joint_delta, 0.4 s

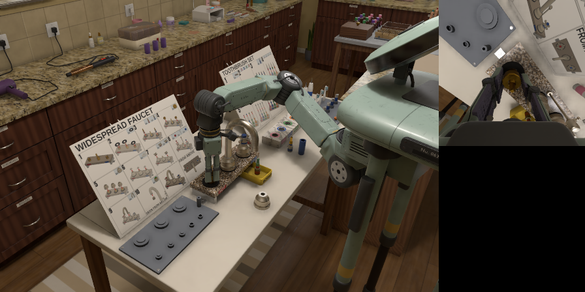R joints 14 111 -75 108 -65 97 -147, 540 308 949, 0 0 -100, 90 -43 0, 34. Torso joints 580. Base. Camera -210 918 1664, 64 -55 -54, -65 -76 0

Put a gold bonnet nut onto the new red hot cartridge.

R501494495504496496501490
